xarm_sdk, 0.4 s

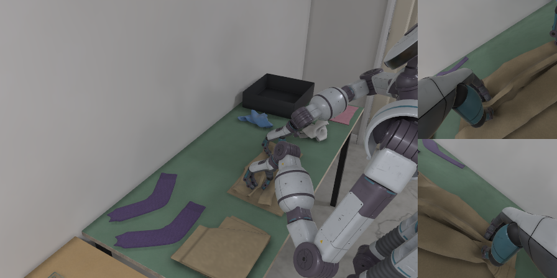R 615 -207 843, 0 0 -100, 99 13 0, 20, tips 23 42 150, 29 79 152, 6 87 153. L 569 67 843, -2 0 -100, -99 -14 2, 21, tips 22 -41 150, 29 -78 152, 6 -86 153. Base. Camera 44 1294 1905, 46 -72 -52, -85 -53 -2
right.set_servo_cartesian([615.4, -207.3, 842.8, -179.8, 0.2, 97.5])
right.set_gripper_position(145)
right.move_thumb(23.1, 42.3, 149.9)
right.move_index(29.3, 78.7, 152.3)
right.move_middle(5.8, 87.3, 153.0)
left.set_servo_cartesian([568.6, 66.7, 842.5, 178.9, -0.1, -82.0])
left.set_gripper_position(148)
left.move_thumb(22.5, -40.9, 150.5)
left.move_index(29.5, -78.2, 152.5)
left.move_middle(6.1, -86.0, 153.0)
base.move(0.0, 0.0, 0.0)

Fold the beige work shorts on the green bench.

right.set_servo_cartesian([610.7, -208.3, 841.9, -179.7, 0.3, 97.6])
right.set_gripper_position(206)
right.move_thumb(21.2, 33.5, 152.9)
right.move_index(29.3, 80.2, 153.6)
right.move_middle(5.8, 86.0, 153.3)
left.set_servo_cartesian([563.9, 65.8, 841.6, 178.9, -0.1, -82.0])
left.set_gripper_position(200)
left.move_thumb(21.5, -33.5, 152.7)
left.move_index(29.5, -79.4, 153.7)
left.move_middle(6.1, -84.2, 154.5)
base.move(-0.2, 0.1, 0.0)
